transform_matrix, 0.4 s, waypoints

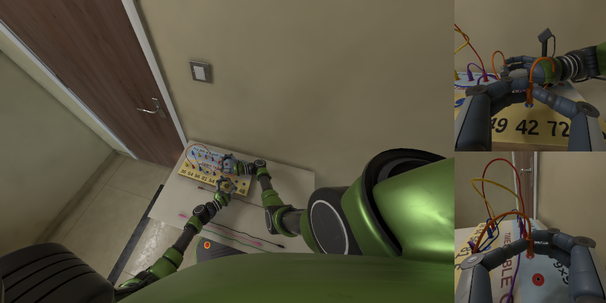R 552 -80 86, 72 69 -6, 69 -72 8, 4, tips 0 -12 128, 12 10 130, -12 10 130. L 421 -93 86, 87 -49 -1, -49 -87 -6, 4, tips 0 11 128, 12 -9 131, -12 -11 130. Base. Camera 99 -15 895, 52 -12 -84, -22 -98 0
right matrix: -0.014 0.692 0.722 0.552 0.098 -0.717 0.690 -0.080 0.995 0.080 -0.057 0.086; gripper: 0.004; thumb: 0.000 -0.012 0.128; index: 0.012 0.010 0.130; middle: -0.012 0.010 0.130
left matrix: -0.023 -0.490 0.872 0.421 -0.060 -0.870 -0.490 -0.093 0.998 -0.064 -0.010 0.086; gripper: 0.004; thumb: 0.000 0.011 0.128; index: 0.012 -0.009 0.131; middle: -0.012 -0.011 0.130
base: 0.000 0.000 0.000

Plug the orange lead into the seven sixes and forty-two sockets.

right matrix: -0.013 0.692 0.722 0.569 0.099 -0.718 0.689 -0.063 0.995 0.080 -0.059 0.074; gripper: 0.000; thumb: 0.000 -0.004 0.124; index: 0.012 0.004 0.127; middle: -0.012 0.004 0.127
left matrix: -0.015 -0.490 0.872 0.443 -0.071 -0.869 -0.490 -0.106 0.997 -0.069 -0.022 0.074; gripper: 0.000; thumb: 0.000 0.004 0.124; index: 0.012 -0.003 0.127; middle: -0.012 -0.005 0.127
